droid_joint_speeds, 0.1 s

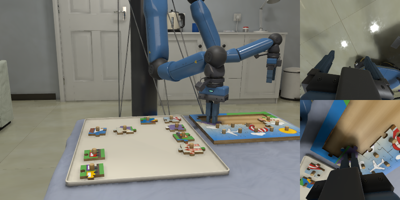R joints 22 -1 111 0 -110 -110, 396 -343 27, 0 0 -100, 100 -2 0, 11. L joints 28 17 96 0 -113 -28, 473 428 72, 0 0 -100, 0 -100 0, 94. Torso joints 327. Base. Camera 698 -1242 322, -52 82 -24, 85 53 0

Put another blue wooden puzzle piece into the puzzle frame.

[0.00, 0.00, 0.00, 0.00, 0.00, 0.01, 0.73, 0.00, 0.00, 0.00, 0.00, 0.00, 0.00, 0.00, 0.000, 0.000, 0.000, 0.00]
